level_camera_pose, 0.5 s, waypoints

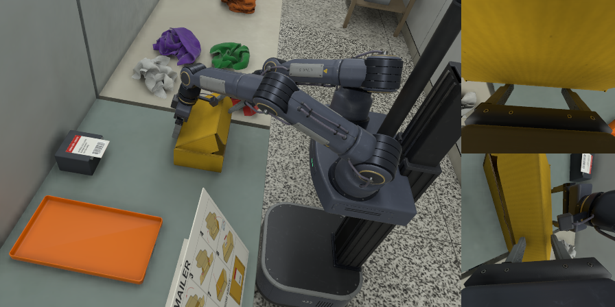R 72 796 964, -63 77 9, -76 -64 11, 52. L -82 883 938, -21 98 3, -13 0 -99, 100. Base. Camera 958, 8 73 68, 99 -11 0
R518699491437577509424436511052 L479721485479598503487500401100 B500500500

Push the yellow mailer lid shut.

R517701491436577509424436511052 L480721485479598503486500401100
